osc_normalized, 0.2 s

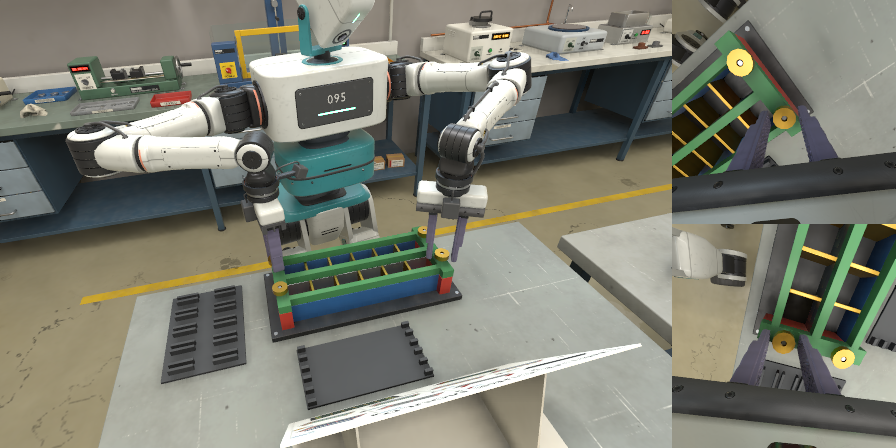R 341 -249 921, 0 0 -100, 100 -3 0, 41. L 492 89 923, 0 0 -100, 62 79 0, 41. Base. Camera 976 -356 1464, -75 31 -59, 41 91 -4

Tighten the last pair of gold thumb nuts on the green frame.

[0.000, 0.000, 0.000, -0.001, -0.001, 0.653, 0.35, 0.000, -0.003, -0.001, -0.003, -0.004, 0.667, 0.35, 0.000, 0.000, 0.000]
